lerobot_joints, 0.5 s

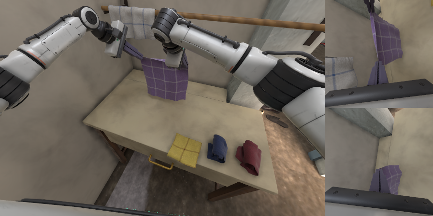R joints 88 -2 -77 60 39 -96 -17, 676 -44 1069, 60 -31 -74, -72 19 -67, 2. L joints 82 33 -65 58 88 -61 -92, 737 182 1068, 53 -47 -71, -72 19 -67, 2. Torso joints 392. Base. Head 6 49. Camera 148 8 1358, 66 7 -75, 10 -100 0
{"right_j1.pos": 88.1, "right_j2.pos": -1.5, "right_j3.pos": -77.4, "right_j4.pos": 60.4, "right_j5.pos": 39.1, "right_j6.pos": -96.1, "right_j7.pos": -17.2, "right_grip.pos": 2, "left_j1.pos": 81.9, "left_j2.pos": 32.5, "left_j3.pos": -64.9, "left_j4.pos": 57.8, "left_j5.pos": 88.3, "left_j6.pos": -61.0, "left_j7.pos": -92.4, "left_grip.pos": 1, "t1.pos": 391.9, "forward.pos": 0.0, "left.pos": 0.0, "turn_left.pos": 0.0, "pan.pos": 5.7, "tilt.pos": 48.7}

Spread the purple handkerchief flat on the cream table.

{"right_j1.pos": 88.1, "right_j2.pos": -1.5, "right_j3.pos": -77.4, "right_j4.pos": 60.3, "right_j5.pos": 39.2, "right_j6.pos": -96.1, "right_j7.pos": -17.2, "right_grip.pos": 0, "left_j1.pos": 81.9, "left_j2.pos": 32.4, "left_j3.pos": -64.9, "left_j4.pos": 57.8, "left_j5.pos": 88.2, "left_j6.pos": -61.0, "left_j7.pos": -92.3, "left_grip.pos": 0, "t1.pos": 391.9, "forward.pos": 0.1, "left.pos": 0.0, "turn_left.pos": 0.0, "pan.pos": 5.7, "tilt.pos": 48.7}
